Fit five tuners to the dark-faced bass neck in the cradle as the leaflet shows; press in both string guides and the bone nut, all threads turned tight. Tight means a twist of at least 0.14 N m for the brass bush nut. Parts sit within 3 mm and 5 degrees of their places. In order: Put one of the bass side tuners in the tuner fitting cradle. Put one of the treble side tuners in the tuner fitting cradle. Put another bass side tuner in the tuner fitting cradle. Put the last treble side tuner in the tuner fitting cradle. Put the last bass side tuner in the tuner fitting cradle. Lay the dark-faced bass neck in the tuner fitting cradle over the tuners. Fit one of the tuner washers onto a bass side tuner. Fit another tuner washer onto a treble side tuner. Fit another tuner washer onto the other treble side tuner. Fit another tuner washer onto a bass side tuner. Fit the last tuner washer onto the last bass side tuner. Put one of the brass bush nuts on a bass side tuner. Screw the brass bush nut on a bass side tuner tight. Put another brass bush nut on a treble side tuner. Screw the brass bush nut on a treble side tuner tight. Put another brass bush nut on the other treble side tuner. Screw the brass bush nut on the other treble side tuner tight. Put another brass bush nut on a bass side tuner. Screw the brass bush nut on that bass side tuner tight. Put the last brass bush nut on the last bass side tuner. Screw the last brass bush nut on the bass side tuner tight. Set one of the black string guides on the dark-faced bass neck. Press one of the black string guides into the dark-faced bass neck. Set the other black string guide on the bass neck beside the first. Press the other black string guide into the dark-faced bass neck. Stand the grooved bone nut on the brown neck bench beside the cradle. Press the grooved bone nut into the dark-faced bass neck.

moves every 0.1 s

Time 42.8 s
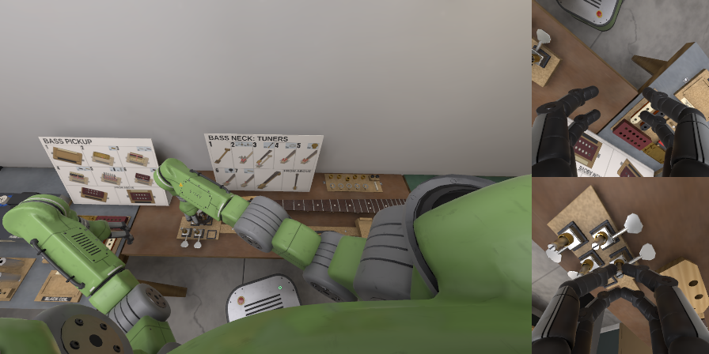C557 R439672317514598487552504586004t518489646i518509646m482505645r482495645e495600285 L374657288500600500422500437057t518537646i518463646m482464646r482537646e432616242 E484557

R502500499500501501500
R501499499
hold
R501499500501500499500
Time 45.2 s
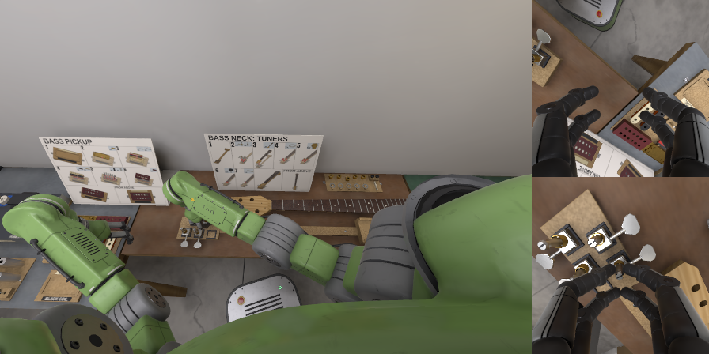C557 R440676317503600501552498585008t518487646i518511647m482508646r482493646e505608278 L374657288500600500422500437057t518537646i518463646m482464646r482537646e432616242 E484557

Rt500495500i500506500m500507500r500493500
Rt500495500m500508500r500491500
R501499499t500497500m500507501r500492501
R502499499r500495501
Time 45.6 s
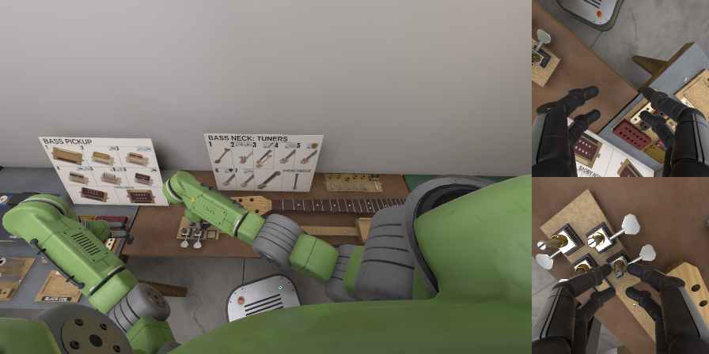C557 R440676317503600501552498585019t518482646i518517647m482515646r482485646e505608278 L374657288500600500422500437057t518537646i518463646m482464646r482537646e432616242 E484557

Rm500503501
hold
Rr500499500
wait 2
R502486499t500497500i500504499m500504500r500496500
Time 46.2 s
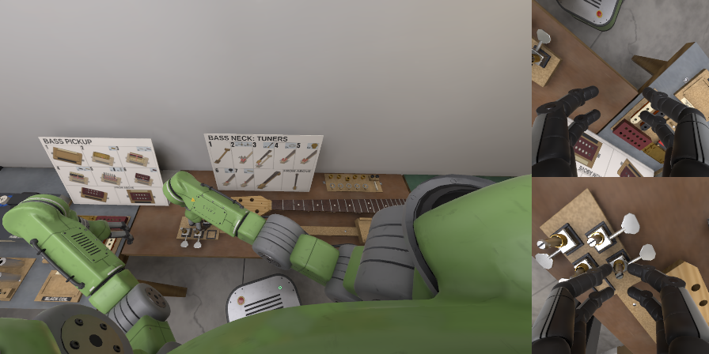C557 R440675317503600501552498585019t518482646i518517647m482517647r482483646e505608278 L374657288500600500422500437057t518537646i518463646m482464646r482537646e432616242 E484557

R502472500500501500500
R504464503500508500500i500503500
R507465507500518500500
R511478513500530500500
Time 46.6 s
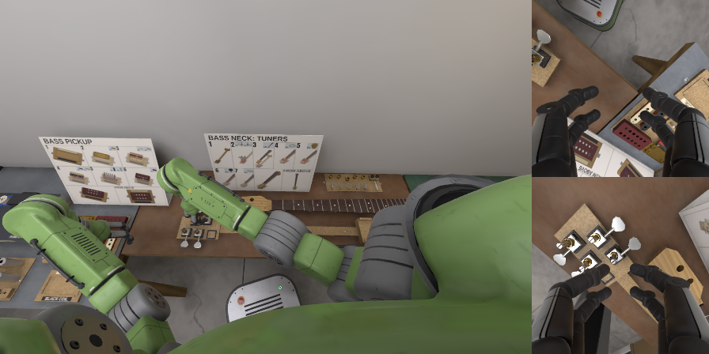C557 R441663318502600501562498578026t518479646i518521647m482521647r482479647e506603278 L374657288500600500422500437057t518537646i518463646m482464646r482537646e432616242 E484557

R515493517500541500500
R517500520500546500500
R517501520500547500500
R516501520500547500500
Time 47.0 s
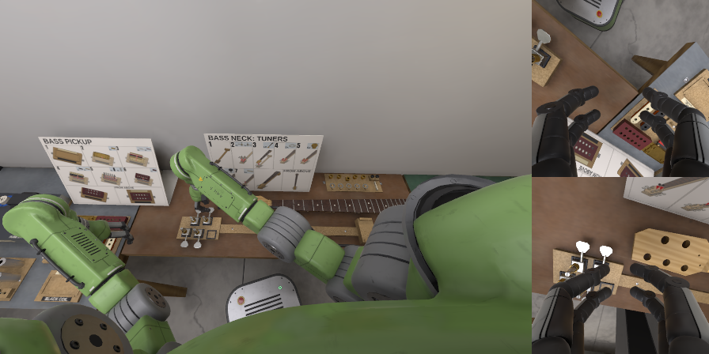C557 R448661327502600499599498517026t518479646i518521647m482521647r482479647e508605281 L374657288500600500422500437057t518537646i518463646m482464646r482537646e432616242 E484557

R517502519500547500500
R518501519501547500500
R520501518501547500500
R525501516501547499500
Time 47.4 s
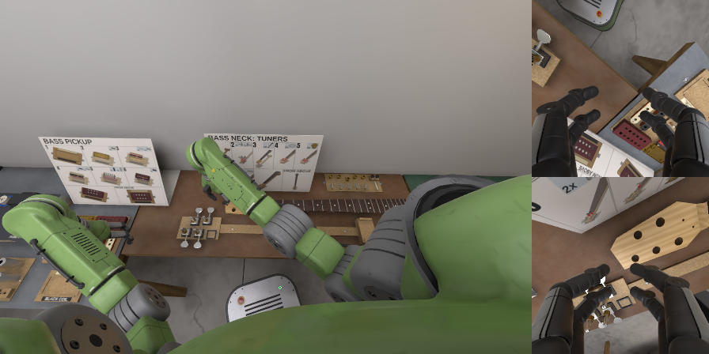C557 R456662336501600498586499450026t518479646i518521647m482521647r482479647e511609284 L374657288500600500422500437057t518537646i518463646m482464646r482537646e432616242 E484557

R530502513501547498500
R537503510502547497500
R544503507502547496500
R552503504501547495500
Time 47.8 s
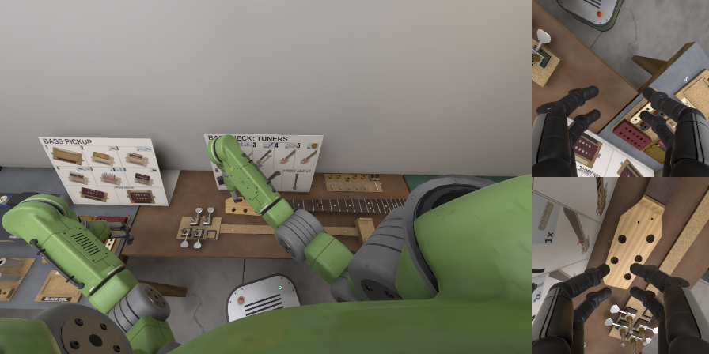C557 R472663340504600499534498406026t518479646i518521647m482521647r482479647e518614283 L374657288500600500422500437057t518537646i518463646m482464646r482537646e432616242 E484557

R557503502500547494500
R562503499498545493500
R565503497497543493500
R566504496496542493500e522495491
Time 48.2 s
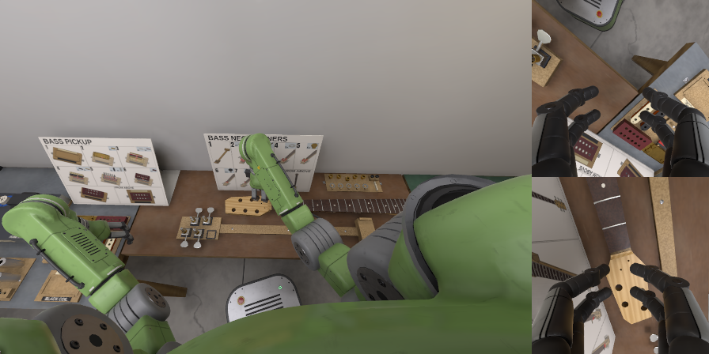C557 R495664340509599493476496403026t518479646i518521647m482521647r482479647e528616279 L374657288500600500422500437057t518537646i518463646m482464646r482537646e431616242 E484557

R567504495495542493500
R567503495494542494500 L501499500
R567504494494542495500
R567502493495542497500
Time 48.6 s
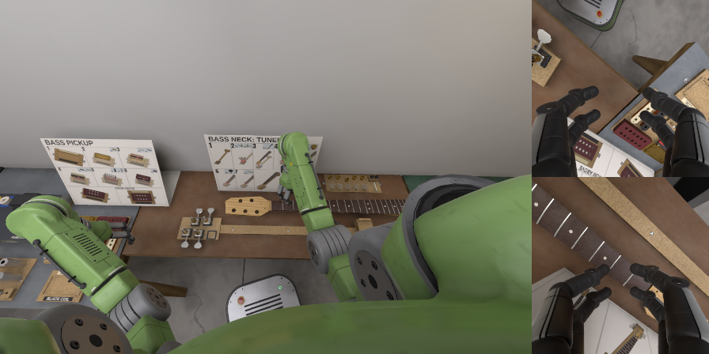C557 R526668337506597478419493442026t518479646i518521647m482521647r482479647e537616276 L374659288500600500422500437057t518537646i518463646m482464646r482537646e431617242 E484557

R567501490496541498500
R567500488498540498500
R567499485499539499500
R566498482500539499500
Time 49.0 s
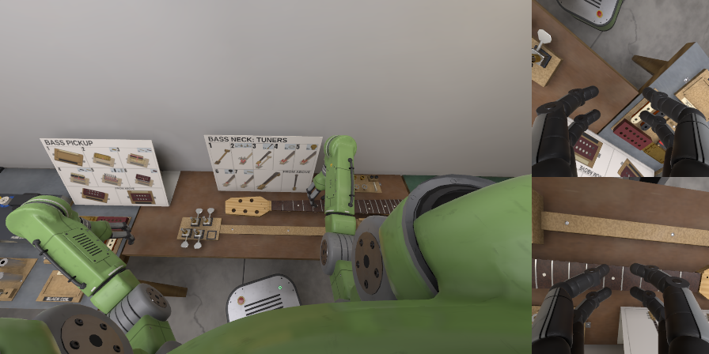C557 R553668332493597476400492498026t518479646i518521647m482521647r482479647e543616272 L374659288500600500422500437057t518537646i518463646m482464646r482537646e431617242 E484557

R565497480501538498500
R564496478503537497500
R563495477504537496500
R562495476503537495500
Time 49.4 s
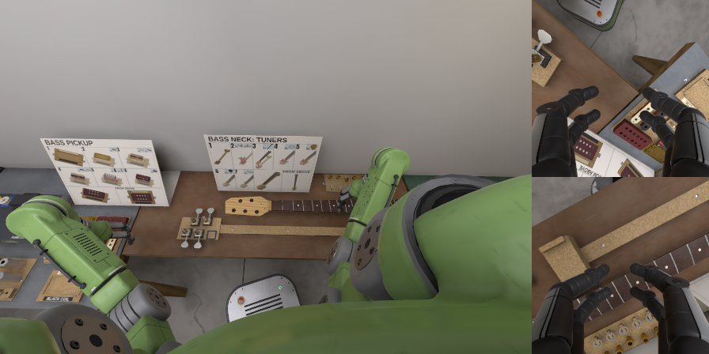C557 R580666323485598487414494551026t518479646i518521647m482521647r482479647e547618268 L373659288500600500422500437057t518537646i518463646m482464646r482537646e431617242 E484557

R563495475503537495500
R563495475502537494500
R563495476501537493500
R562494476501536493500
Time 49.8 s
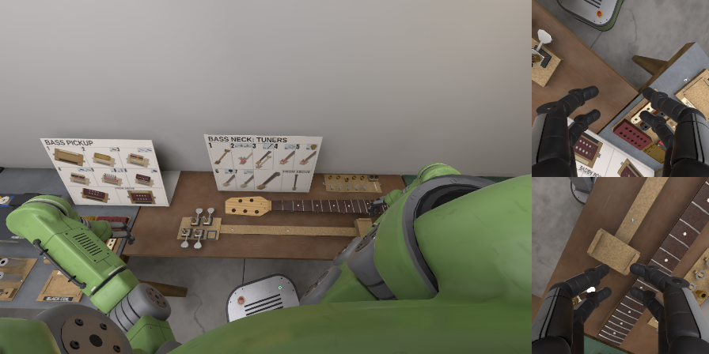C557 R606664314488599498454497589026t518479646i518521647m482521647r482479647e554622268 L373659288500600500422500437057t518537646i518463646m482464646r482537646e431617242 E484557

R562494476501536493500
R563494476500537493500
R561496477499536494500
R552506479498531494500
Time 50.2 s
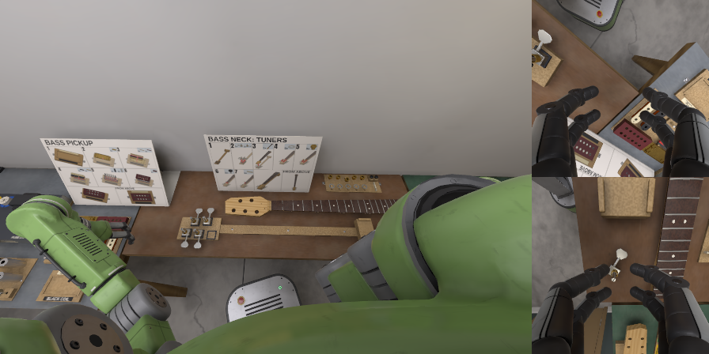C557 R629663305495600502499498600026t518479646i518521647m482521647r482479647e567625271 L373659288500600500422500437057t518537646i518463646m482464646r482537646e431617242 E484557

R541517484498524495500
R523523491499514497500
R508523497
R500514499
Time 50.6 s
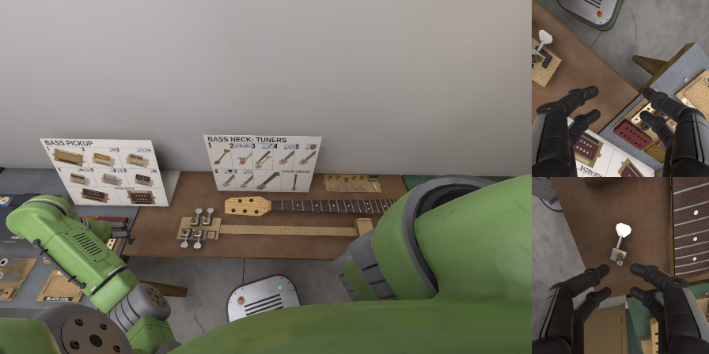C557 R640673301499600500523500597026t518479646i518521647m482521647r482479647e572630271 L373658288500600500422500437057t518537646i518463646m482464646r482537646e430617242 E484557

R499504499
hold
hold
hold
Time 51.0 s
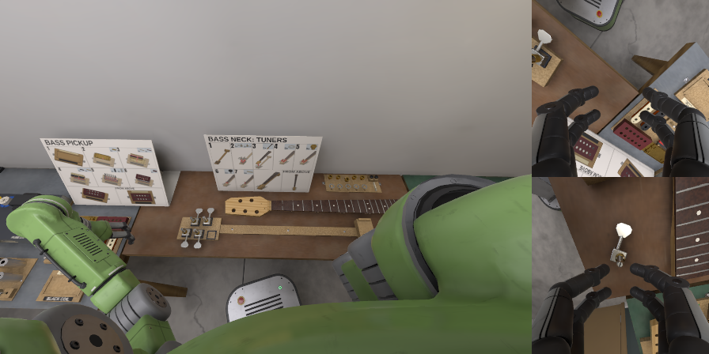C557 R640673301500600500522500598026t518479646i518521647m482521647r482479647e572631271 L373659288500600500422500437057t518537646i518463646m482464646r482537646e431617242 E484557

hold
hold
R499499500
hold
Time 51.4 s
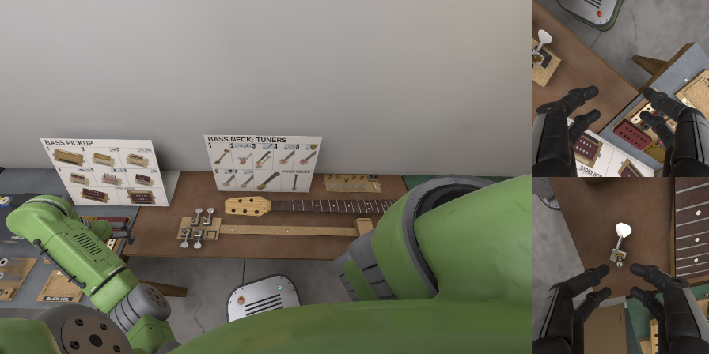C557 R640673301500600500522500598026t518479646i518521647m482521647r482479647e572631271 L373659288500600500422500437057t518537646i518463646m482464646r482537646e431617242 E484557

hold
hold
R499507499t500504500i500495500m500495500r500505500
R499515498
R499517498t500504500
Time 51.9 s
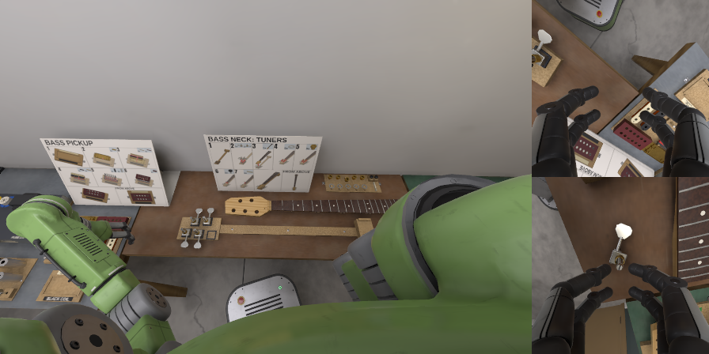C557 R640675301500600500522500598022t518481646i518519647m482519647r482481647e571632271 L373659288500600500422500437057t518537646i518463646m482464646r482537646e431617242 E484557

R500514499t500503499i500495498m500495498r500505498
R499509499t500509497i500486495m500486495r500514495
R499504499t500503500i500496500m500496500r500504500
Rt500502502i500502502m500499502r500501502
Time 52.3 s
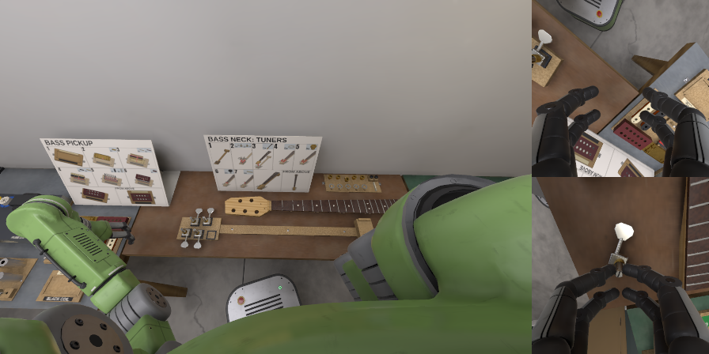C557 R639680301499600500522500598007t518487645i518510645m482510644r482491644e571633270 L373659288500600500422500437057t518537646i518463646m482464646r482537646e431617242 E484557

Rt500496502i500505502m500501503r500499503
Rm500497501r500502501
Rt500497500m500495500r500505500
Rm500494500r500505500
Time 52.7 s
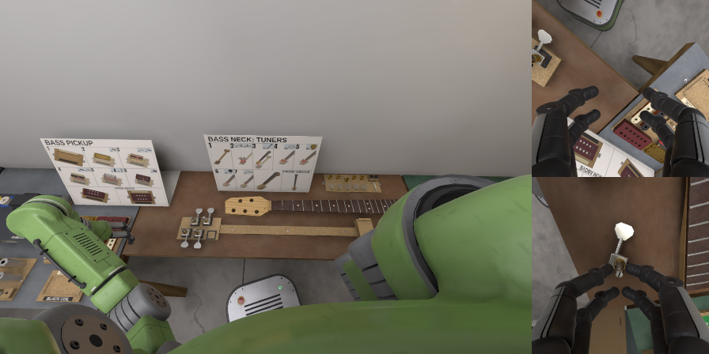C557 R640681301500600500522500598015t518483647i518515647m482508647r482491647e571633270 L373659288500600500422500437057t518537646i518463646m482464646r482537646e431617242 E484557

Rt500504499i500496499m500497499r500503499
Rt500512496i500484494m500487493r500513493
Rt500503500i500498500m500497500r500503500
Ri500500501m500498499r500502499
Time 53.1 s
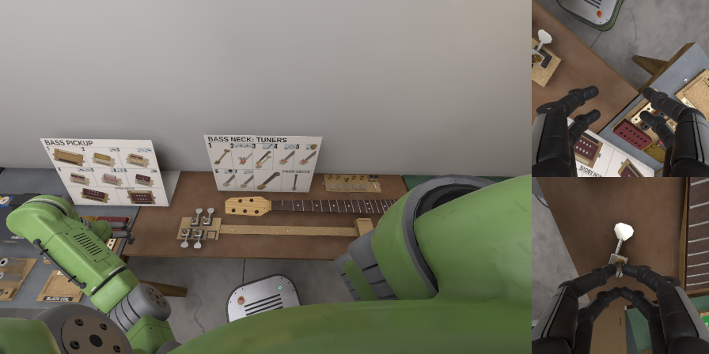C557 R640681301500600500522500598007t518488646i518511646m482506646r482494646e571633270 L373659288500600500422500437057t518537646i518463646m482464646r482537646e431617242 E484557

Rt500507497i500490496m500487494r500513494
R499497499t500516492i500478488m500476486r500523486
R499487499t500519490i500473485m500472482r500528483
R498475500500499499500i500475486
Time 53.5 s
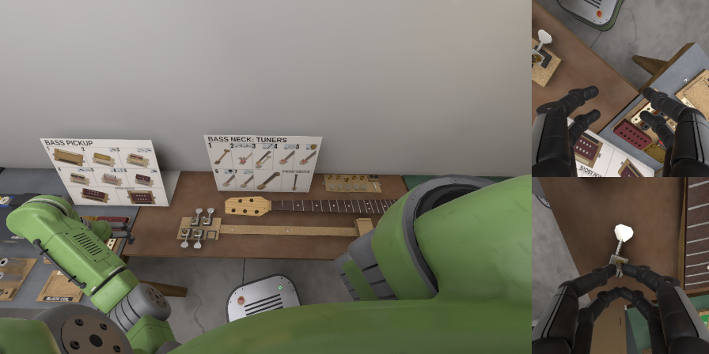C557 R639679301500600500522500598004t518489645i518510645m482505646r482495646e571632270 L373659288500600500422500437057t518537646i518463646m482464646r482537646e431617242 E484557

R491471504500497499500i500475486m500472483
R481473509500494500500
R467480517500490500500
R454488524500486499500
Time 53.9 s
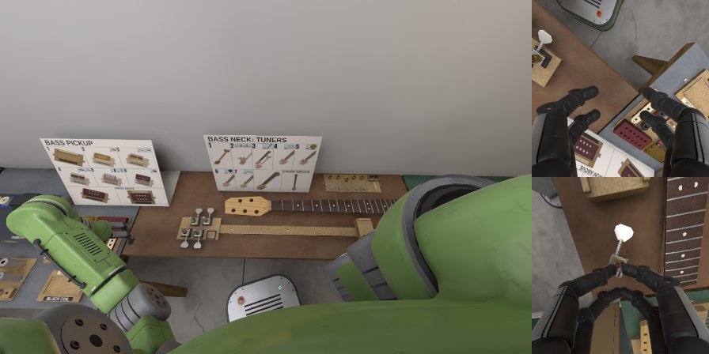C557 R632668305501600501514499599004t518489645i518510645m482505646r482495646e567631271 L373659288500600500422500437057t518537646i518463646m482464646r482537646e431617242 E484557

R445493529500483499500
R443494531501482500500
R443494531501482500500
R443494530501482500500
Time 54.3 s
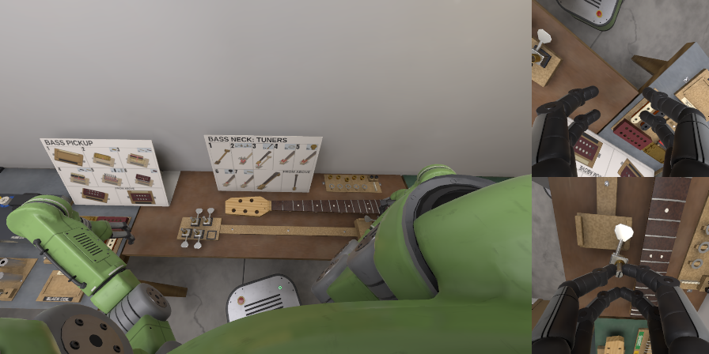C557 R609665318503600502488499599004t518489645i518510645m482505646r482495646e554632269 L373659288500600500422500437057t518537646i518463646m482464646r482537646e431617242 E484557

R442494530501482500500
R442494530501482500500
R442494531501482500500
R442495531502482500500
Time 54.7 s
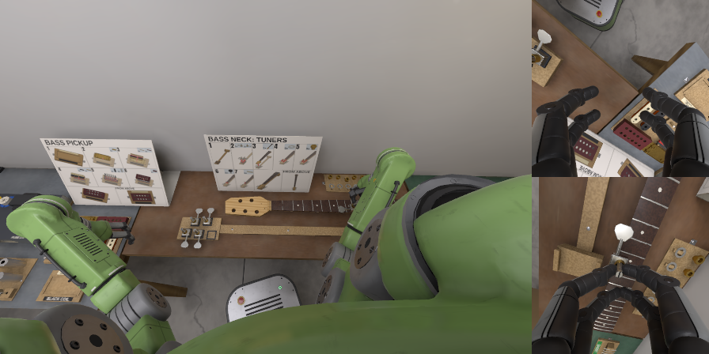C557 R584662332505600503463499593004t518489645i518510645m482505646r482495646e547632268 L373659288500600500422500437057t518537646i518463646m482464646r482537646e431617242 E484557

R441495529502482500500
R440495526502481501500
R439494522502480501500
R438495517502480501500
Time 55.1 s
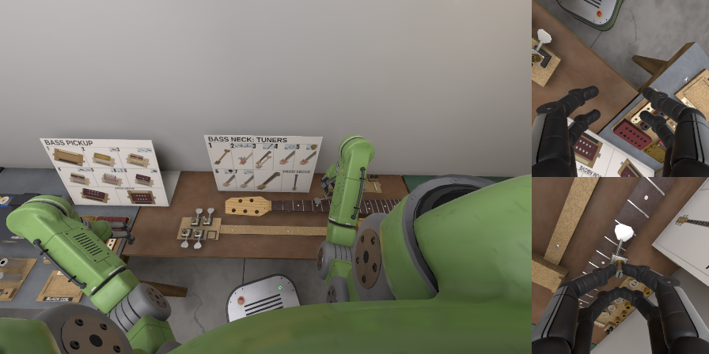C557 R559660343504600507439497579004t518489645i518510645m482505646r482495646e544631270 L374659288500600500422500437057t518537646i518463646m482464646r482537646e431617242 E484557

R435497510502480500500
R434498504502480500500
R434499497502480501500
R435500491502480501500
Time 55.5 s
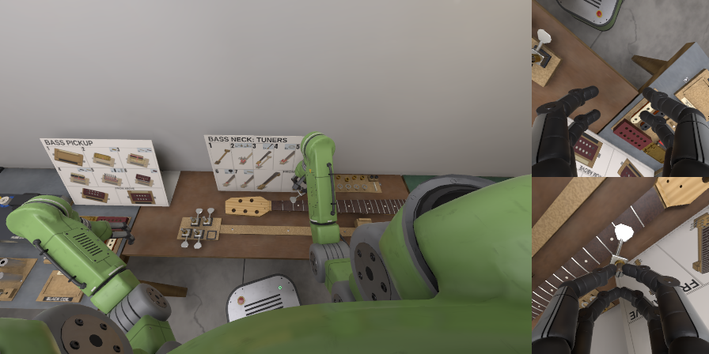C557 R532660346503599510419497559004t518489645i518510645m482505646r482495646e539632271 L374659288500600500422500437057t518537646i518463646m482464646r482537646e431617242 E484557

R437501484501480501500
R438502479501481502500
R440503475501481502500
R440503473502481501500
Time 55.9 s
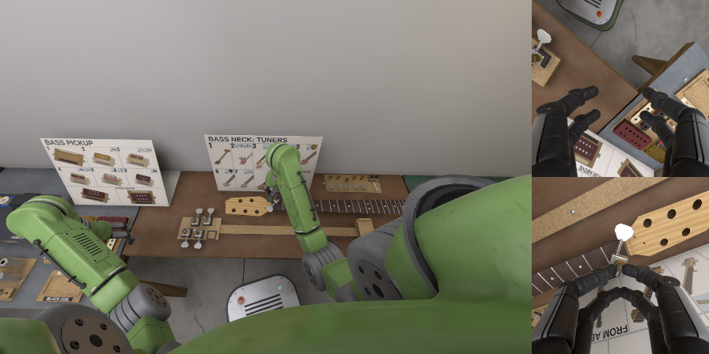C557 R505661338500599512406495534004t518489645i518509645m482505646r482495646e536634268 L374659288500600500422500437057t518537646i518463646m482464646r482537646e431617242 E484557

R441503472501482501500
R441504471501482502500
R441504472501482502500
R441503472501482502500
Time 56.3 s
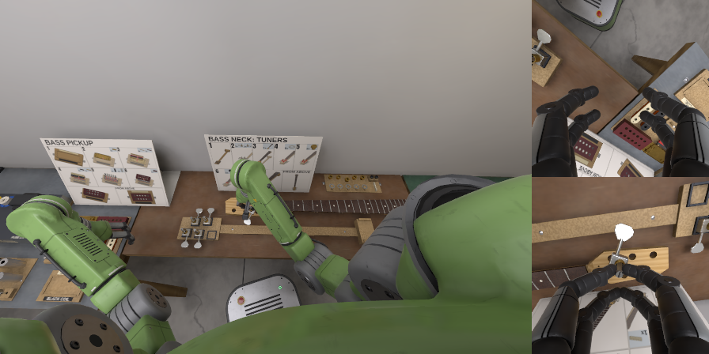C557 R483662328496599514401495511004t518489645i518509645m482505646r482495646e531636268 L374659288500600500422500437057t518537646i518463646m482464646r482537646e431617242 E484557

R440503472501481502500
R440503471501481502500
R443503472500483502500
R449503475500484502500
